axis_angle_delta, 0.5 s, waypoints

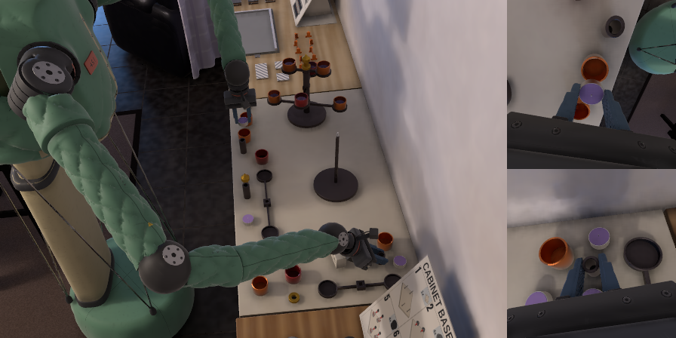R 955 -435 29, 72 11 -68, 15 -99 1, 23. L 578 182 79, 0 0 -100, -100 0 0, 36. Base. Camera 634 -1354 1397, -2 70 -72, 100 -6 -8

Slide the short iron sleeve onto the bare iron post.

right position: -1.5 3.5 6.6; rotation: -0.02 -0.06 1.00 3.7; gripper: 0.1
left position: 0.0 0.0 0.0; gripper: 0.0
base: 0.0 0.0 0.0
